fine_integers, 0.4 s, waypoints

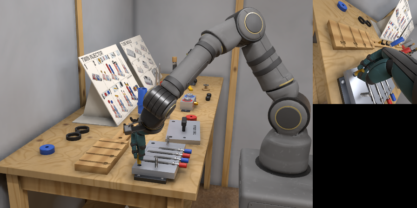R 453 112 60, 1 -2 -100, 57 -82 2, 3, tips 11 32 103, 21 47 105, 5 47 105. Base. Camera 218 947 476, 21 -93 -29, -97 -23 2
45340,11195,6042,29753,9290,51,252,1145,3158,10346,2087,4658,10504,492,4681,10459,0,0,0

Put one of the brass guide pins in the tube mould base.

45315,11197,5011,29652,9261,67,0,1337,4259,9958,1842,3815,10161,483,4226,10214,8,9,-2
